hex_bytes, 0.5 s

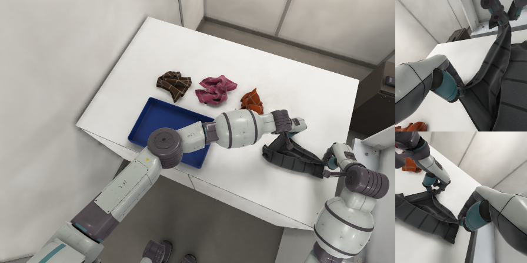R 496 922 216, 0 100 1, 31 -1 95, 0, tips 19 52 151, 25 67 154, 9 55 79. L 396 1021 369, 0 100 0, -91 0 -41, 0, tips 21 -47 152, 25 -65 153, 9 -56 79. Base. Camera 1847, -4 93 36, 100 4 0

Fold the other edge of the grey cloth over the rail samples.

800800800800800800FFF8008008008008008008008008007E284E6F58047FA75FFFF8008008007FF80C7F8800800800800800800
